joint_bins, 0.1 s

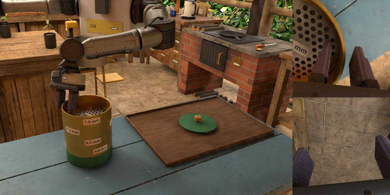R joints 82 60 -72 101 88 -100 -122, 520 -364 261, 2 1 -100, -32 -95 -2, 94. L joints 87 31 -93 77 -108 73 55, 684 193 178, 34 4 -94, 10 -99 0, 30. Torso joints 380. Base. Camera 1329 708 589, -84 -32 -43, -37 93 4

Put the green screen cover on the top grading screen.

128 128 128 128 128 128 128 255 130 128 129 128 129 130 127 81 128 128 128 128
